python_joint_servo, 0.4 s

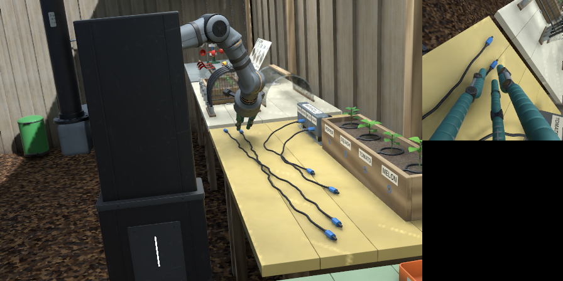R joints -12 77 71 82 71 50 -66, 601 -337 51, 73 4 -69, 68 4 73, 30. Torso joints 790. Base. Camera -1218 -93 526, 96 -6 -28, -9 -99 -9
arm.servo_j([-0.204, 1.350, 1.245, 1.439, 1.246, 0.873, -1.153])
arm.gripper.move(0.030)
torso.move(0.790)
base.move(0.000, 0.000, 0.000)

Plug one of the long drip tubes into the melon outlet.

arm.servo_j([-0.195, 1.276, 1.325, 1.346, 1.306, 0.837, -1.122])
arm.gripper.move(0.018)
